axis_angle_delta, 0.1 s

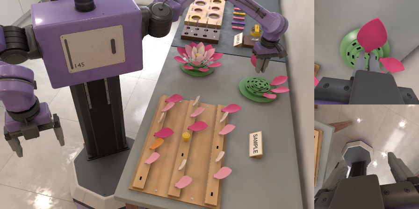R 420 -212 234, 0 0 -100, 0 -100 0, 94. L 188 670 85, 1 -1 -100, 20 98 -1, 11. Base. Camera 956 -93 840, -66 25 -70, 35 94 1

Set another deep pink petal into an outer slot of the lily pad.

right position: 0.1 0.0 0.0
left position: -0.1 0.0 -2.8; rotation: 0.74 0.16 -0.65 0.3; gripper: 0.7
base: 0.0 0.0 0.0
